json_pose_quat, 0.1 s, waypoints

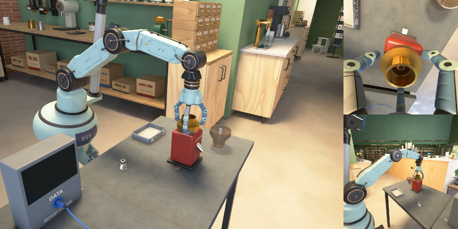R 614 5 181, 0 0 -100, 97 -24 0, 101, tips 0 -59 147, 51 29 147, -51 30 147. Base. Camera 1003 -848 626, -44 80 -40, 86 50 5
{"arm": {"position": [0.614, 0.005, 0.181], "rotation": [0.001, -0.787, -0.617, 0.003], "gripper": 0.101, "thumb": [0.000, -0.059, 0.147], "index": [0.051, 0.029, 0.147], "middle": [-0.051, 0.030, 0.147]}, "base": [0.000, 0.000, 0.000]}

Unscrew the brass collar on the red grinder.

{"arm": {"rotation": [-0.002, -0.976, -0.218, 0.000], "gripper": 0.102, "index": [0.051, 0.030, 0.147], "middle": [-0.051, 0.029, 0.147]}}
